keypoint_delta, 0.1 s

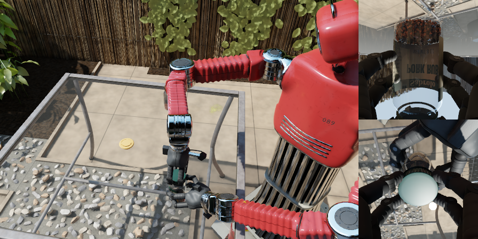R 6 837 658, -1 100 0, -22 0 -98, 35, tips 19 -26 145, 18 25 146, -18 27 146, -18 -27 146. L 4 914 659, -65 45 62, -69 0 -72, 57, tips 19 36 146, 18 -37 146, -18 -35 146, -18 34 146. Camera 1674, 1 66 75, 100 -1 0

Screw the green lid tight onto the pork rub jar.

R501503501503499482496499515t499525490i502464484m503462484r502537484 L500501500510499511489499490t500472492i500540486m500538486r500462487
